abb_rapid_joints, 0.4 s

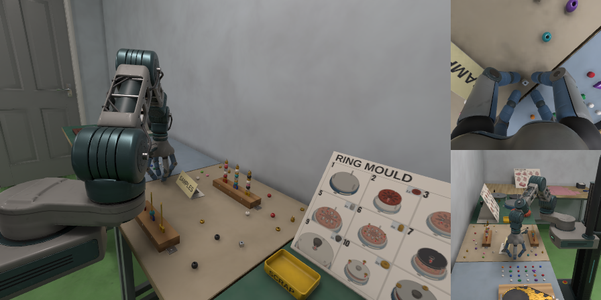R joints 39 -93 42 89 0 49 -33, 451 252 32, 0 0 -100, 6 100 0, 36, tips 0 -28 157, 28 0 158, 0 28 158, -28 0 158. Torso joints 570. Base. Camera 80 -560 442, 64 71 -31, 76 -65 7
MoveAbsJ [39.1,-92.7,41.9,88.8,0.0,49.3,-32.9], vmax, fine, tool0;
g_MoveTo 36.4;
Set_thumb [0.0,-27.8,157.2];
Set_index [27.7,0.0,157.6];
Set_middle [0.0,27.7,157.5];
Set_ring [-27.7,0.0,157.7];
Set_torso [569.7];
Set_base [0.0,0.0,0.0];

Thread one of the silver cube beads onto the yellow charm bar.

MoveAbsJ [40.2,-93.8,44.2,88.1,-0.1,47.7,-33.9], vmax, fine, tool0;
g_MoveTo 36.6;
Set_index [27.8,0.0,157.6];
Set_middle [0.0,27.8,157.5];
Set_ring [-28.3,0.0,157.6];
Set_torso [571.7];
